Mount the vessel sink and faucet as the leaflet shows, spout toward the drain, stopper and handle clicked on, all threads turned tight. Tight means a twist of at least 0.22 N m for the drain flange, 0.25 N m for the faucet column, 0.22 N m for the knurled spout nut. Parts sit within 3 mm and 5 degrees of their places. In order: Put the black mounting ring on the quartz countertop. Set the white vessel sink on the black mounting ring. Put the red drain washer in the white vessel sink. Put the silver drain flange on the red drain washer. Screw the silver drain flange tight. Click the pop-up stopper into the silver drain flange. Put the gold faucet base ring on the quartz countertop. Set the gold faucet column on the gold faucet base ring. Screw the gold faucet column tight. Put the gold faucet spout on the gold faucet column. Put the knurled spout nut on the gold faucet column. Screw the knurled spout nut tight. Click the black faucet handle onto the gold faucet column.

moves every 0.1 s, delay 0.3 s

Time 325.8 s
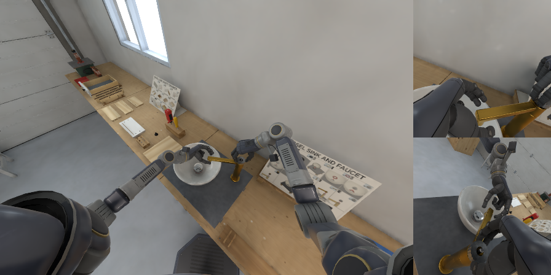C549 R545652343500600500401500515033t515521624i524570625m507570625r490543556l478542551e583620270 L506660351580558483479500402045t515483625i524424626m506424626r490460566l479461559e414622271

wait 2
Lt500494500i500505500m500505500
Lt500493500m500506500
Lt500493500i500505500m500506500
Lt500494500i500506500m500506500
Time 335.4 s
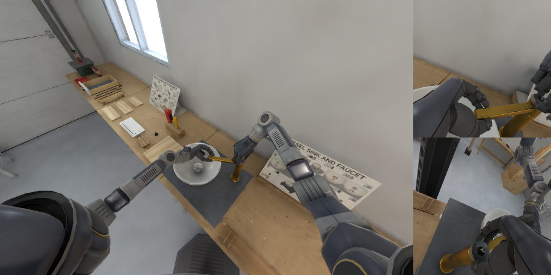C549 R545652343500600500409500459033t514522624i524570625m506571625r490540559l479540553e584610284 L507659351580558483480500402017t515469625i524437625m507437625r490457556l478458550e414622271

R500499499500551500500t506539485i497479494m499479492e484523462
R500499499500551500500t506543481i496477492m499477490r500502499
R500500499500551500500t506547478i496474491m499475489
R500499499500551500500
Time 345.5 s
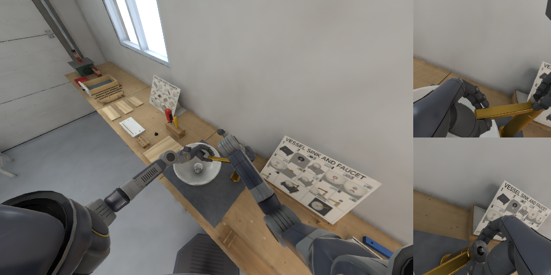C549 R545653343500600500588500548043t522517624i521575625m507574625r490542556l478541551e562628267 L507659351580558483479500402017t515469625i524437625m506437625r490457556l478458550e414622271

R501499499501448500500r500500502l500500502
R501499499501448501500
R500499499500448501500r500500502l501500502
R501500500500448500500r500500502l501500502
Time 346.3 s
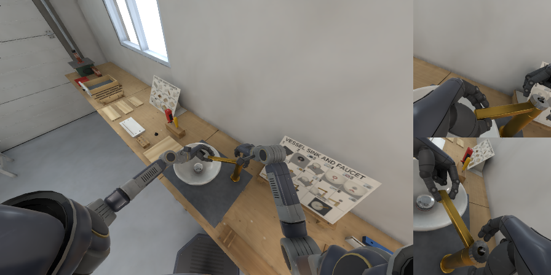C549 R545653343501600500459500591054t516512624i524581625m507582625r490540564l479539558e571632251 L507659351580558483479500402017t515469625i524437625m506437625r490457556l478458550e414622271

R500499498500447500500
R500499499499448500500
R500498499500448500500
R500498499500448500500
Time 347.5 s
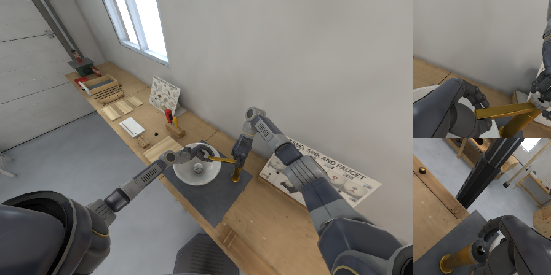C549 R545653343500600500452500412054t516512624i524581625m507582625r490540566l479539560e576597297 L507659351580558483479500402017t515469625i524437625m506437625r490457556l478458550e414622271

hold
Rt499505500i500495500m500495500
R500499498500501500500
R500499498501502500500t500505500i500495500m500495500
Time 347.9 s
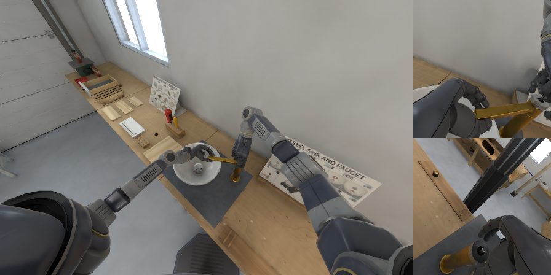C549 R545653343500600500464500407054t516512624i524581625m507582625r490540566l479539560e574596298 L507659351580558483479500402017t515469625i524437625m506437625r490457556l478458550e414622271

R500500498501502500500t500504500i500495500m500495500
R500500498500502500500t500504500i500495500m500495500
Ri500495500m500495500
R500499499500501500500t500504500i500495500m500495500
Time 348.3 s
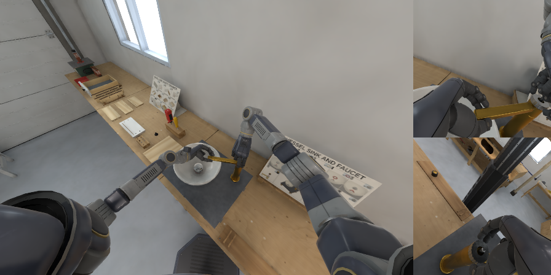C549 R545653343500600500463500407046t515516624i524577625m507578625r490540566l479539560e575597298 L507659351580558483479500402017t515469625i524437625m506437625r490457556l478458550e414622271

R500499499500502500500t500499500i500499500m500499500
Rt501518496i499492498m499492497r500500499l500501499
R501499499500501501500t503536488i498483495m499483493r500500497l501500497
R501499499500502500500t506547479i497476492m499477490
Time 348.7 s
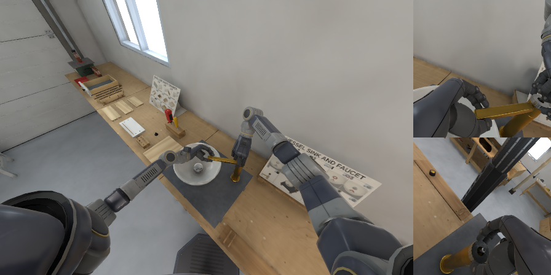C549 R545653343500600500461500408038t515519624i524572625m507573625r490540566l479539560e575597298 L507659351580558483479500402017t515469625i524437625m506437625r490457556l478458550e414622271

R500499498501504500500i497476492m499477490r500500497l501500497e504499501
R500499498501512500500t507546478i497474491m499475489r500500497l501500497
R500499498500522500500r500500497
R500499498500535500500r500500497l500500498
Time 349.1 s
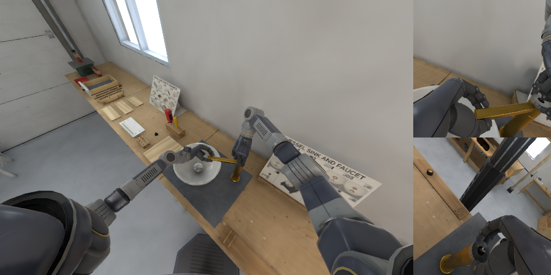C549 R545653343500600500458500409033t514523624i524571625m506572625r490540564l479539557e575597298 L507659351580558483479500402017t515469625i524437625m506437625r490457556l478458550e414622271

R500499498500546500500
R500499498500551501500r500501497l500501498
R500499498500551500500e514532458
R500499498500551500500
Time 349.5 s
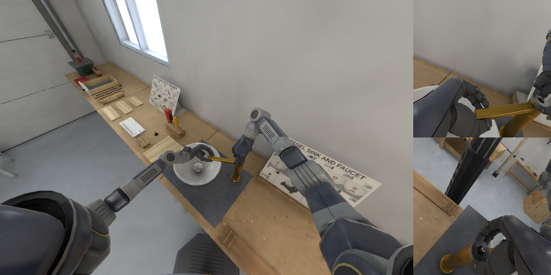C549 R545653343501600500431500428032t515523624i526570625m506571625r490540560l479539554e581602292 L507659351580558483479500402017t515469625i524437625m506437625r490457556l478458550e414622271

R499499498500551500500r499501499l500501499
R499499498500551500500
R499499499500551500500
R499499499500551500500r500501499l500501499
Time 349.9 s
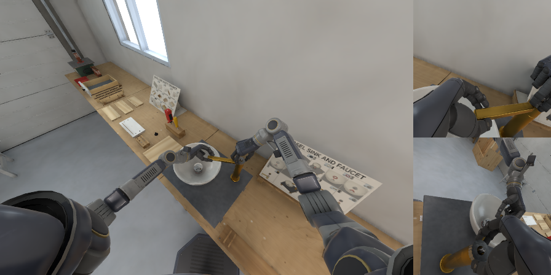C549 R545652343500600500400500497032t515524624i526570625m506571625r491541558l479540552e586616274 L507659351580558483480500402017t515469625i524437625m506437625r490457556l478458550e414622271

R500499499500551500500
R500499499500552500500
R500499499500552500500
R500499499500551500500
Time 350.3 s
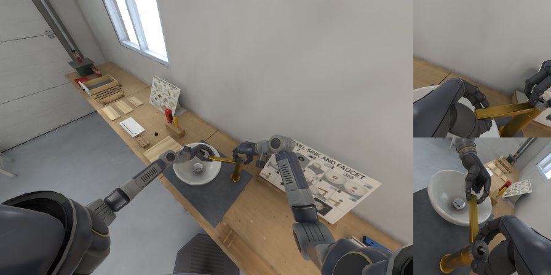C549 R545653343500600500427500568032t515523624i526570625m506571625r490542557l478541551e578628257 L507659351580558483479500402017t515469625i524437625m506437625r490457556l478458550e414622271

R500499499500551499500
R501499499499551499500e498495521
R501500499500552500500t507546478i495474491m499475490r500501499
R501499499500552499500
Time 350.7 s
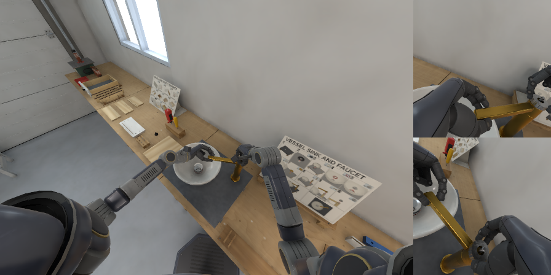C549 R545653343499600500496500600032t515523624i526570625m506571625r490542556l478542551e567633248 L507659351580558483479500402017t515469625i524437625m506437625r490457556l478458550e414622271

R501499499500550500500
R501499499500541500500
R501499498500529500500
R501498498500516500500
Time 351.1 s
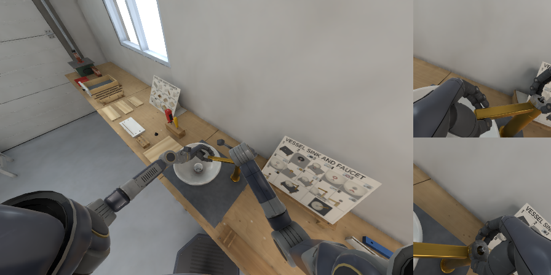C549 R545653343500600500568500574032t515523624i526570625m506571625r490543556l478542551e565630260 L507659351580558483479500402017t515469625i524437625m506437625r490457556l478458550e414622271

hold
Rt507546477i494473490
hold
Rt505537486i496479494m500482493
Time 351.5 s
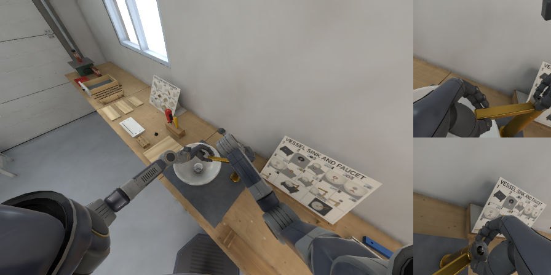C549 R545653343500600500593500536032t515523624i526570625m506571625r490543556l478542551e561626270 L507659351580558483479500402017t515469625i524437625m506437625r490457556l478458550e414622271

R501499498500499500500t500513497i500492498m501494498
Rt497499500i502500500m501501500
R500500499500498500500t497498500i502501500m500503500
R500500499500496500500t497498500i501502500m500504500
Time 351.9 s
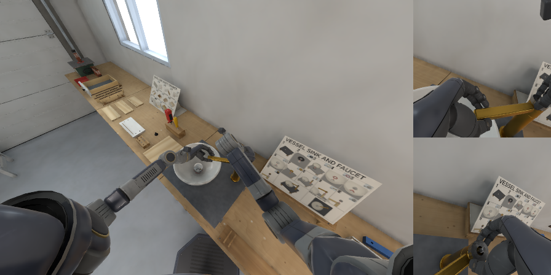C549 R545653343500600500593500535032t518523624i523571626m505570625r490543556l478542551e561626270 L507659351580558483479500402017t515469625i524437625m506437625r490457556l478458550e414622271

R500500499500488500500t499497500i501503500m500504500e508503493
R501500499500477500500t499488500i500511500m500511500r500498504l500499504
R501500499500464501500t499491500i499509500m501508500r500499503l500499503
R501500498500453501500t499495500i498505500m501504500r500498507l501498505
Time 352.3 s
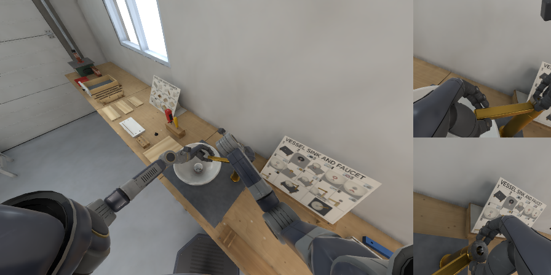C549 R545653343500600500592500539038t516520624i526573626m505573625r490543556l478542551e561626270 L507659351580558483479500402017t515469625i524437625m506437625r490457556l478458550e414622271

R501499498500449500500r500499504l500500503
R500499498501448500500t500501500l500500503
R500499499501448500500t500501500r500500502l500500503
R500499499501448500500r500500502l500500502e512499492
